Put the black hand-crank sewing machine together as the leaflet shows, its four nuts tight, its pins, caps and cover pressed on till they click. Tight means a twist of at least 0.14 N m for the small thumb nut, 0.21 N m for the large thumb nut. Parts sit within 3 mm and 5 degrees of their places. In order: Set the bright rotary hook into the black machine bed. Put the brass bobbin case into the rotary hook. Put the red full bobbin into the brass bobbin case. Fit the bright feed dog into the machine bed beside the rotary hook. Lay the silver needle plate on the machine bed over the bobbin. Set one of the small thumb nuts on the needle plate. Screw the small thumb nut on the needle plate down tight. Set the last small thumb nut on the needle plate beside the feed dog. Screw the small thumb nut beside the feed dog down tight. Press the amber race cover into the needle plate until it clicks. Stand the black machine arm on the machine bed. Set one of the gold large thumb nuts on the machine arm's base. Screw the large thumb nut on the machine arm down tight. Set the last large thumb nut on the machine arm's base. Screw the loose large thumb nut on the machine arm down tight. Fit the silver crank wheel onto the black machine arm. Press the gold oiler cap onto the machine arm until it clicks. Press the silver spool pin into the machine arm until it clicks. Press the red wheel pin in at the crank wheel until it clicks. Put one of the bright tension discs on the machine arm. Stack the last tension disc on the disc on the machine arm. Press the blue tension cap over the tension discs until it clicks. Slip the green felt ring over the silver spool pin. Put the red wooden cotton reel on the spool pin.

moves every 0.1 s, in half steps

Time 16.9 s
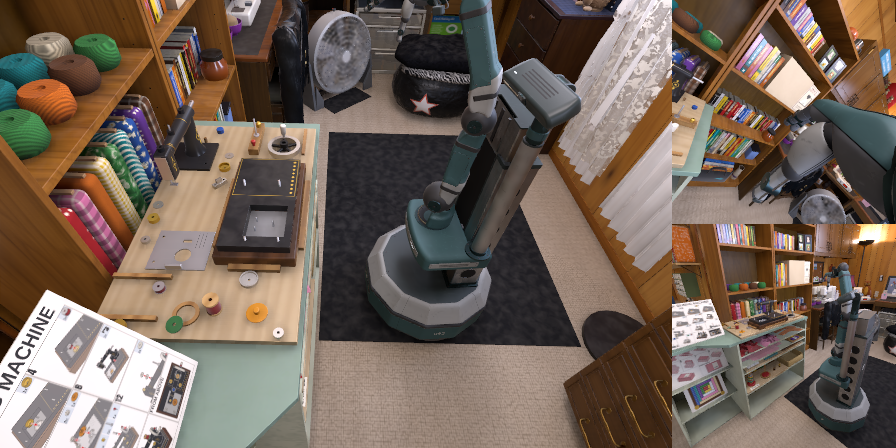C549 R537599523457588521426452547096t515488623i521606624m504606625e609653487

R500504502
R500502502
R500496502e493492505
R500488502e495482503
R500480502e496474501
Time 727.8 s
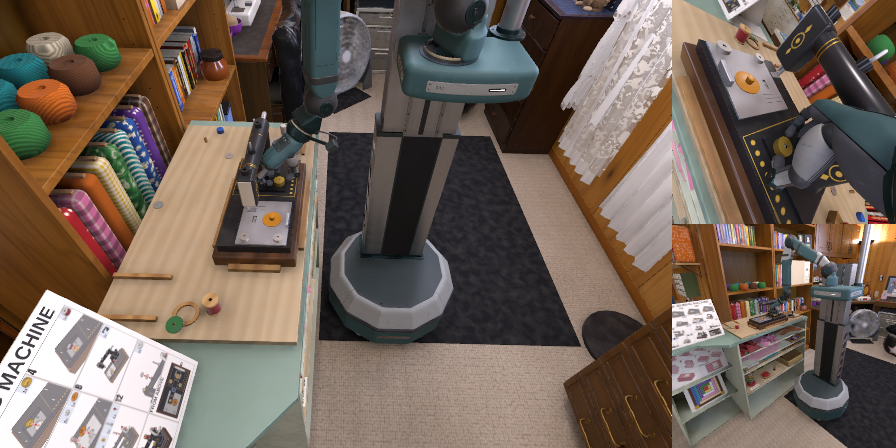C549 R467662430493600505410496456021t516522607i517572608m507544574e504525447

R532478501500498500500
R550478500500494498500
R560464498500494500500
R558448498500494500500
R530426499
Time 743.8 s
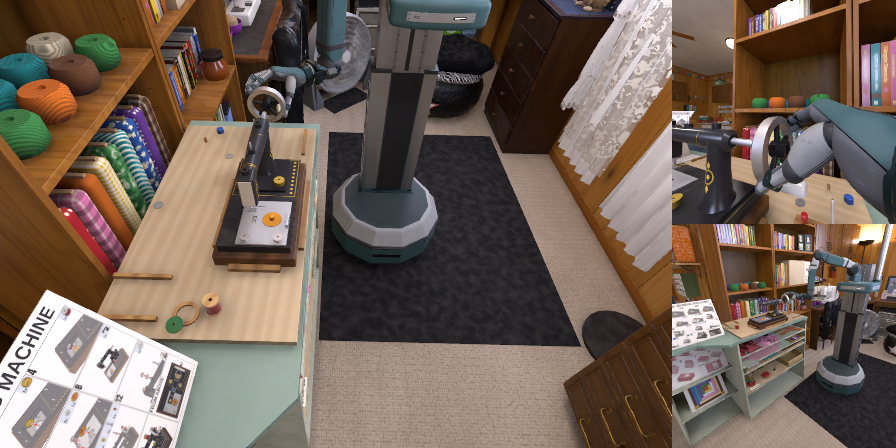C549 R459634478462546420419442504092t514495625i521603625m504602625e512542530

R502496492
hold
hold
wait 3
Rt505545498i499477503
hold
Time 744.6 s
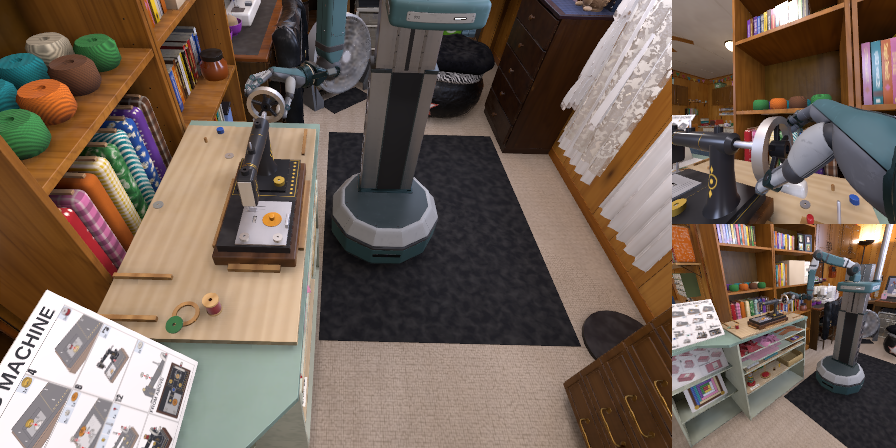C549 R459634477463545419419442505092t514495625i521603625m504602625e512543529

hold
hold
R502498494496500498500
R502498488494498496500
R501498480494498494500
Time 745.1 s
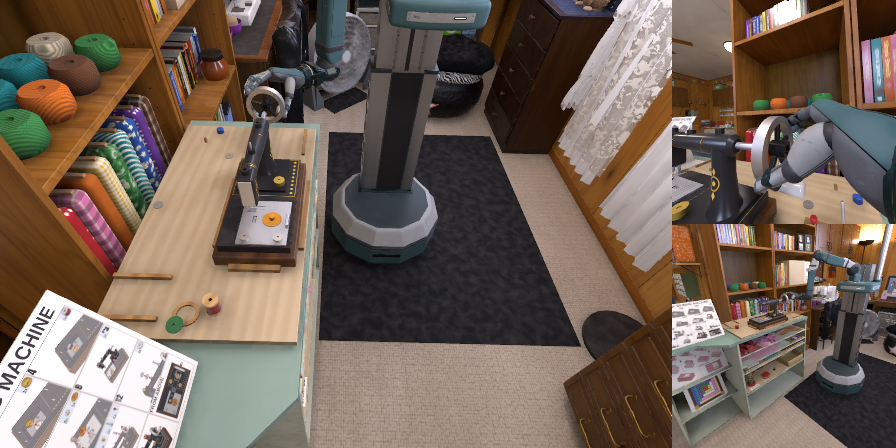C549 R459633475464544418418443506092t516495625i519602625m504602625e512543529

R501498476494496496500t501545498i501478504m500479500
R501498476496496498500
R501500478
R501498486500498500500
hold
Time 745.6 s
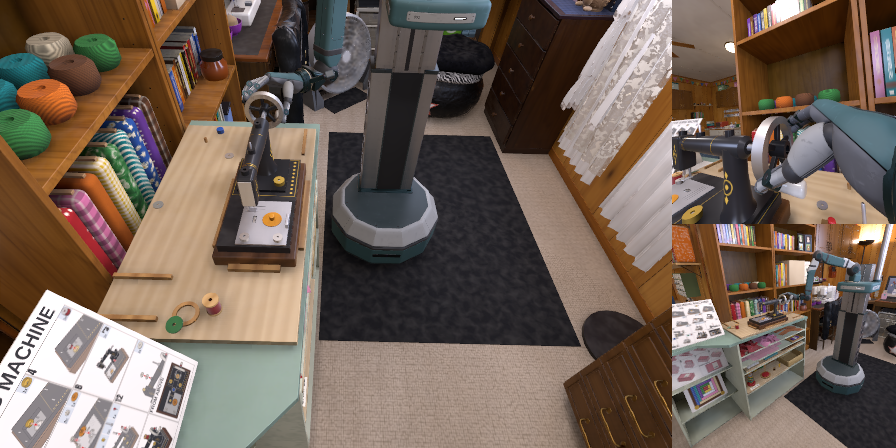C549 R458633469467542415416445505092t515495625i520603625m504602625e513544527

hold
hold
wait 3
R504498504t501545498i501478504
hold
hold
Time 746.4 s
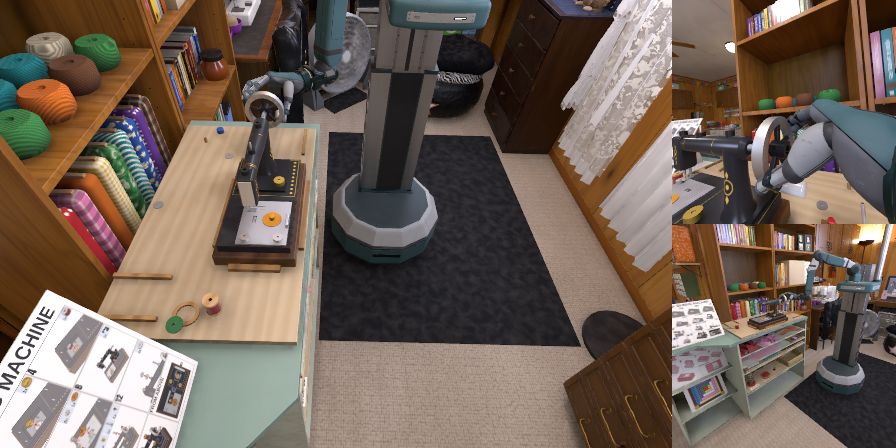C549 R459633470467542416416445505092t514495625i520603625m504602625e513544527

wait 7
R502500500
hold
R502500498
R504500498500500502500
hold
